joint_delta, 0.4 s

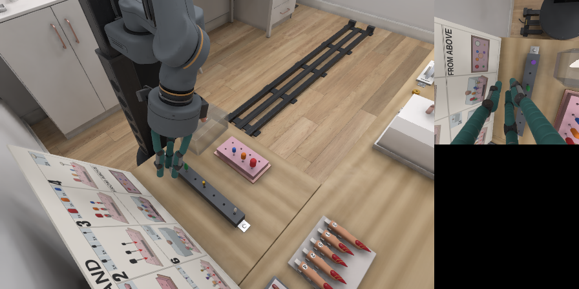R joints 7 25 29 120 -43 34 -59, 476 -274 85, -5 -30 -95, -76 63 -16, 23. Torso joints 713. Base. Camera 805 -410 577, -46 42 -78, 71 70 -4

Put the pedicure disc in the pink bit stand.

R337545486562185583833492
